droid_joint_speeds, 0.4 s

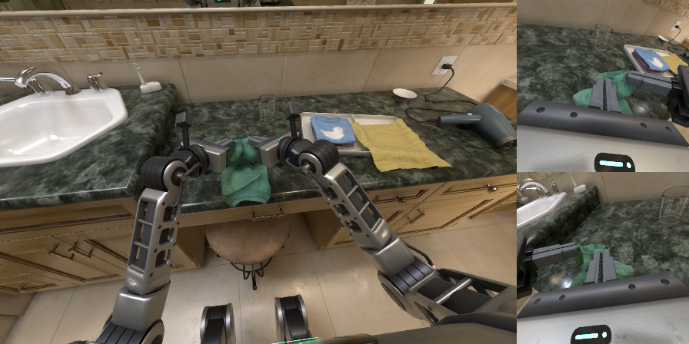R joints 18 17 -27 116 -155 53 5, 522 -39 116, 76 55 -34, 57 -82 -5, 4. L joints 10 -3 -16 118 -164 60 -10, 518 37 117, 81 -48 -34, -50 -87 5, 3. Torso joints 316. Base. Head -6 48. Camera 118 -8 432, 67 -7 -74, -10 -99 0

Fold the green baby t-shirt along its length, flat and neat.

[0.52, -0.03, -0.08, -0.45, 0.25, 0.25, -0.01, 0.95, 0.50, -0.03, 0.09, -0.42, 0.08, 0.31, 0.02, 0.95, 0.001, 0.000, 0.000, 0.000, 0.00, 0.00]
